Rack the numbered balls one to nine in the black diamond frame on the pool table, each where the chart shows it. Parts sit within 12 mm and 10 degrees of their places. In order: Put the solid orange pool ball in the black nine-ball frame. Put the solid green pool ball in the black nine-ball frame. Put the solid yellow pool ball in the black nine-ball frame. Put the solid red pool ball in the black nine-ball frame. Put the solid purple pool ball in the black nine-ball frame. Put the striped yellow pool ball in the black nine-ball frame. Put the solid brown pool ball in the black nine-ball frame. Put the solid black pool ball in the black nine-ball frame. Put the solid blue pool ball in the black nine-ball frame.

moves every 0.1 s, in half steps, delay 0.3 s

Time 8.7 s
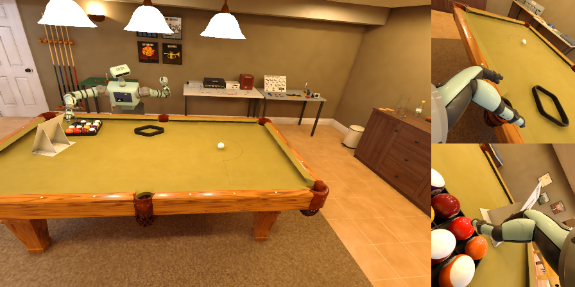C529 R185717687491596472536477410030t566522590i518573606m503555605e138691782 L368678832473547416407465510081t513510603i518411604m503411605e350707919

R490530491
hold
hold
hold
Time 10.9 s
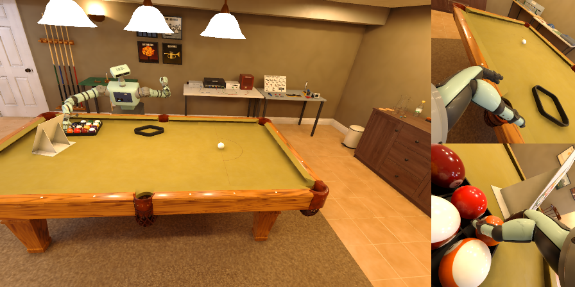C529 R179736682488599488531492405030t566522590i518573606m503555605e146697776 L368678832473547416407465510081t513510603i518411604m503411605e350707919

R503508507
R499514504
R499516502
R501514503
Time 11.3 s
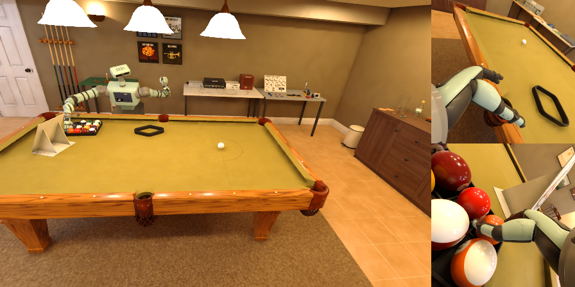C529 R181736685488599488531492405030t566522590i518573606m503555605e145697777 L368678832473547416407465510081t513510603i518411604m503411605e350707919

Ri500501499
Ri500502499
hold
Ri501503500
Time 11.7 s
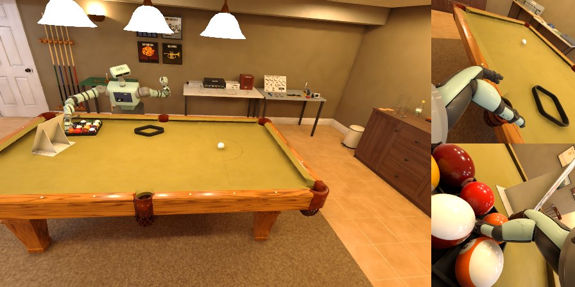C529 R181739685488599488531492405030t566522590i518573606m503555605e145699777 L368678832473547416407465510081t513510603i518411604m503411605e350707919

Ri501503500
hold
Ri500501500
hold
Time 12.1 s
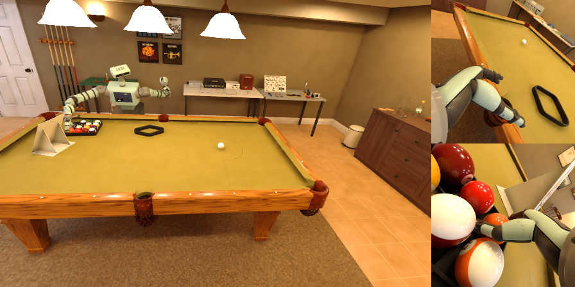C529 R181739685488599488531492405030t566522590i518573605m503555605e145699777 L368678832473547416407465510081t513510603i518411604m503411605e350707919

Ri499500500
R499502502i499499501
Ri499499501
hold
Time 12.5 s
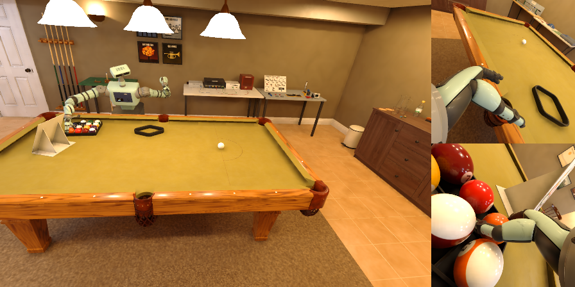C529 R181739685488599488531492405030t566522590i518573605m503555605e145699777 L368678832473547416407465510081t513510603i518411604m503411605e350707919

Rt492504505i500495500m500497500
Rt493504505i501497500
Rt492504505
Rt492505504
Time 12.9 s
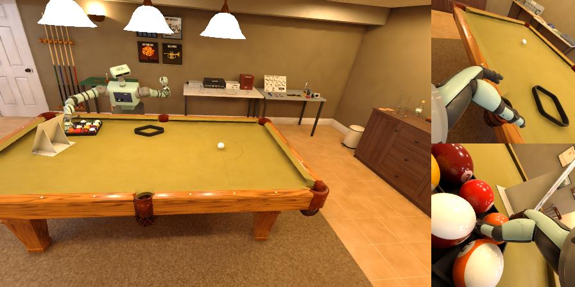C529 R181739685488599488531492405029t566522590i517572606m503555605e145699777 L368678832473547416407465510081t513510603i518411604m503411605e350707919

Rt491507504m500498500
Rt491507503m500497499
Rt491507503i501498500m501495499
Rt493507502i501496500m501494498
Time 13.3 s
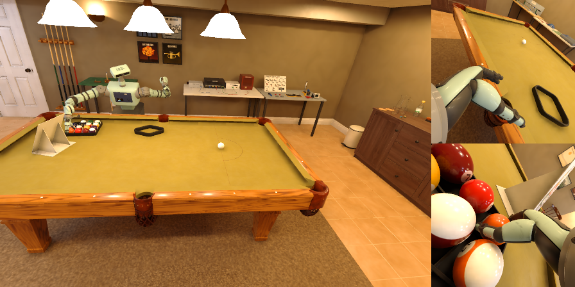C529 R181739685488599488531492405027t558523595i518571606m503554606e145699777 L368678832473547416407465510081t513510603i518411604m503411605e350707919

Rt495508501m501496499
hold
hold
hold
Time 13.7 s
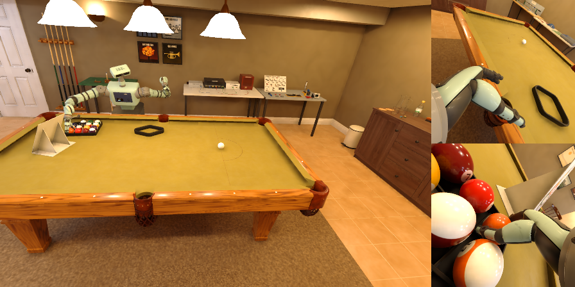C529 R181739685488599488531493405028t555522598i518572606m503553606e145699778 L368678832473547416407465510081t513510603i518411604m503411605e350707919

hold
hold
R501498503
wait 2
R499498502
R499496502
R499494502
R501492503
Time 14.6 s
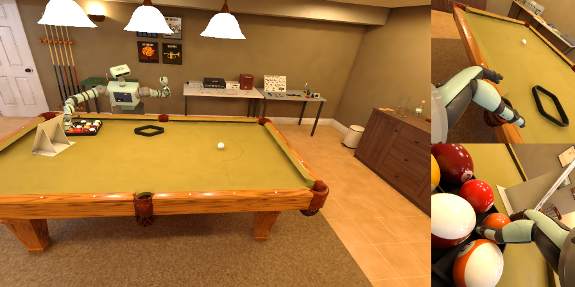C529 R181739685488599488531493405028t555522598i518572606m503553606e145699778 L368678832473547416407465510081t513510603i518411604m503411605e350707919

R501484503
R501470503
R502450504
R506436509498498499500
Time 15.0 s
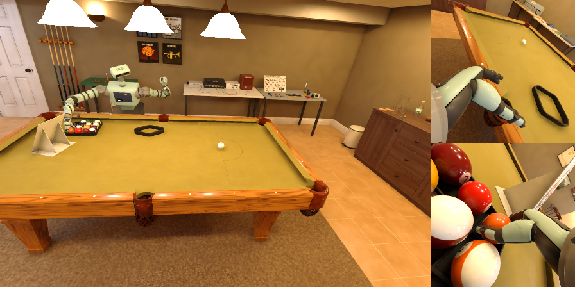C529 R181737685488599488531492405028t555522598i518573606m503553606e144698777 L368678832473547416407465510081t513510603i518411604m503411605e350707919

R523432527494492498500e484464509
R540436548489488498500
R553454565487486498500
R562472573489486498500
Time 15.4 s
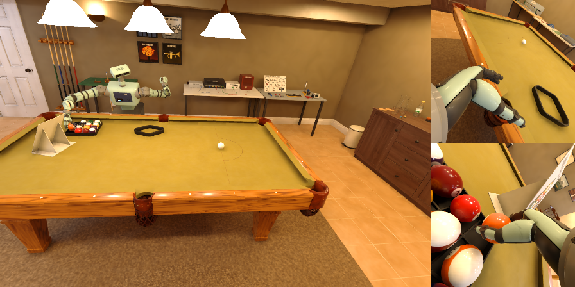C529 R182726686488598487532491406028t555522598i518573606m503553606e144694777 L368678832473547416407465510081t513510603i518411604m503411605e350707919

R567482576489486498500
R568486577489486498500
R566488578489486498500
R564488577489486498500
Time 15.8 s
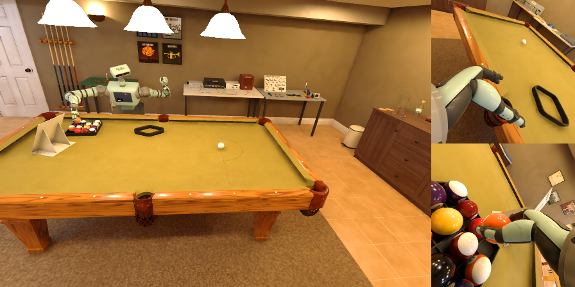C529 R195716700491597476541482411028t555522598i518573606m503553606e137689782 L368678832473547416407465510081t513510603i518411604m503411605e350707919

R558488568491486496500
R547490556492490497500
R528496533497494498500
hold
